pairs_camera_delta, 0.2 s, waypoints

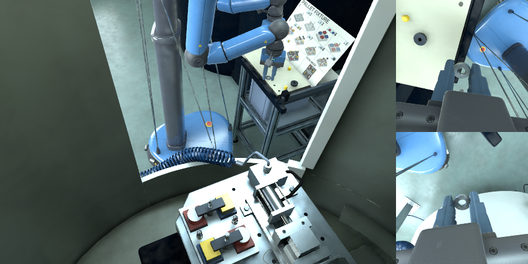R 303 -239 1326, 1 64 77, 98 16 -14, 24. L 343 -426 1479, 2 64 77, -88 37 -29, 24. Base. Camera 1252, 0 -63 -78

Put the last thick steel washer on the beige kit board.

R: position x=+0 y=+2 z=-1 rotation rx=+0.2 ry=+0.0 rz=+0.0 grip=-12 | L: position x=+0 y=+1 z=-1 rotation rx=+0.2 ry=+0.0 rz=+0.0 grip=-12 | base forward=-1 left=+4 turn_left=+0.9
